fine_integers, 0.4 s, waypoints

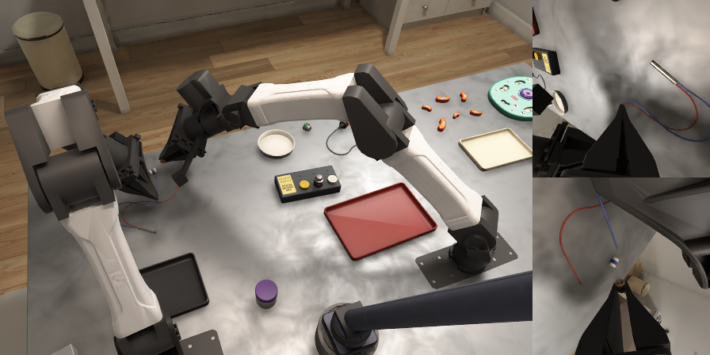R 474 206 52, 49 58 -65, 16 67 72, 11. L 378 249 53, -6 -60 -80, 24 77 -59, 0. Camera -174 213 719, 60 -23 -77, -34 -94 1
47438,20609,5184,4810,24830,10224,1099,37775,24871,5331,3896,29346,-9895,0

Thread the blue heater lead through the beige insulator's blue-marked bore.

47485,20607,5212,4861,24818,10244,757,37998,24660,5483,4206,29330,-9853,0
